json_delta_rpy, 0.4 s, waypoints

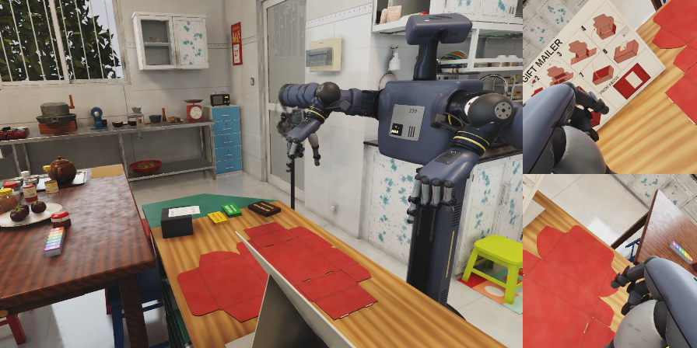R 536 -5 1044, -3 0 -100, 100 0 -3, 59, tips 15 -4 125, 15 97 126, 6 44 74, -10 40 66, -21 39 59. L 477 378 1021, -3 1 -100, -99 13 3, 59, tips 15 4 125, 15 -97 126, 7 -43 74, -10 -40 65, -22 -39 59. Base. Camera 1054 769 1299, -42 -86 -29, -89 45 -3

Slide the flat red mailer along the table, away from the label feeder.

{"right": {"position": {"x": 23.8, "y": -58.3, "z": -80.0}, "rotation": {"roll": 0.0, "pitch": 1.4, "yaw": 0.0}, "grip": 0.46, "thumb": {"thumb_x": 0.0, "thumb_y": 6.9, "thumb_z": 1.0}, "index": {"index_x": 0.0, "index_y": -5.2, "index_z": 0.4}, "middle": {"middle_x": 0.1, "middle_y": 0.0, "middle_z": -0.6}, "ring": {"ring_x": 0.0, "ring_y": 1.0, "ring_z": -0.8}, "little": {"little_x": 0.1, "little_y": 0.0, "little_z": -1.0}}, "left": {"position": {"x": 42.8, "y": -47.6, "z": -73.5}, "rotation": {"roll": 0.3, "pitch": 0.6, "yaw": -5.6}, "grip": 0.44, "thumb": {"thumb_x": 0.0, "thumb_y": -7.4, "thumb_z": 1.0}, "index": {"index_x": 0.0, "index_y": 5.2, "index_z": 0.5}, "middle": {"middle_x": 0.0, "middle_y": 0.0, "middle_z": -1.6}, "ring": {"ring_x": 0.0, "ring_y": 0.0, "ring_z": -1.1}, "little": {"little_x": 0.6, "little_y": -0.5, "little_z": -1.1}}}
